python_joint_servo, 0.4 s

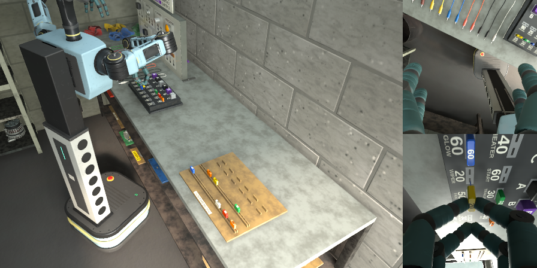R joints 97 14 -107 102 100 -100 112, 354 -80 955, -15 -43 -89, 91 -42 5, 1, tips 18 -7 130, 19 11 130, -19 6 130, -19 -3 130. L joints 154 52 -122 97 -52 107 -50, 401 272 1261, 0 0 -100, 0 -100 0, 112, tips 19 66 131, 19 -66 131, -19 -66 131, -19 66 131. Torso joints 726. Base. Camera -718 -1222 1828, 64 44 -63, 58 -82 1
right.servo_j([1.685, 0.243, -1.869, 1.788, 1.753, -1.741, 1.961])
right.gripper.move(0.001)
right.move_thumb(0.018, -0.007, 0.130)
right.move_index(0.019, 0.011, 0.130)
right.move_middle(-0.019, 0.006, 0.130)
right.move_ring(-0.019, -0.003, 0.130)
left.servo_j([2.682, 0.909, -2.123, 1.694, -0.903, 1.874, -0.869])
left.gripper.move(0.112)
left.move_thumb(0.019, 0.066, 0.131)
left.move_index(0.019, -0.066, 0.131)
left.move_middle(-0.019, -0.066, 0.131)
left.move_ring(-0.019, 0.066, 0.131)
torso.move(0.726)
base.move(0.000, 0.000, 0.000)

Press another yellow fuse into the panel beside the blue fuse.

right.servo_j([1.658, 0.238, -1.891, 1.778, 1.723, -1.717, 1.960])
right.gripper.move(0.000)
right.move_thumb(0.018, 0.021, 0.112)
right.move_index(0.019, -0.032, 0.093)
right.move_middle(-0.019, -0.035, 0.093)
right.move_ring(-0.019, 0.037, 0.091)
